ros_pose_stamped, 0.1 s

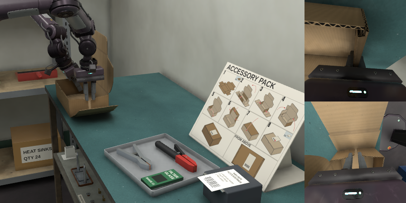R 472 2 80, 0 0 -100, -99 -13 0, 17. L 457 272 31, 42 6 -90, -13 99 0, 9. Base. Camera 268 -1602 660, 26 90 -35, 96 -27 1
right_pose: {position: {x: 0.4716, y: 0.0022, z: 0.0797}, orientation: {x: -0.751, y: 0.660, z: 0.000, w: 0.003}}
right_gripper: {position: 0.0165}
left_pose: {position: {x: 0.4574, y: 0.2718, z: 0.0310}, orientation: {x: -0.064, y: 0.974, z: 0.015, w: 0.218}}
left_gripper: {position: 0.0088}
base: {forward: 0.0000, left: 0.0000, turn_left: 0.000}

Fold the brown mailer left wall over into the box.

right_pose: {position: {x: 0.4709, y: 0.0019, z: 0.0712}, orientation: {x: -0.751, y: 0.660, z: 0.001, w: 0.001}}
right_gripper: {position: 0.0194}
left_pose: {position: {x: 0.4576, y: 0.2712, z: 0.0203}, orientation: {x: -0.064, y: 0.974, z: 0.014, w: 0.217}}
left_gripper: {position: 0.0079}
base: {forward: 0.0000, left: -0.0001, turn_left: 0.000}
